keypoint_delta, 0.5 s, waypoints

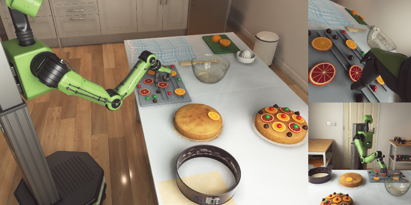R 50 869 1337, 1 100 0, 84 -1 53, 51, tips 15 2 125, 15 92 126, 6 43 74, -10 40 66. Base. Camera 907, 0 61 80, 100 0 0

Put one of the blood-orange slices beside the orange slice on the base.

R500510500508501505493501495t500506500i500493500m500500500r500500500 B500500500
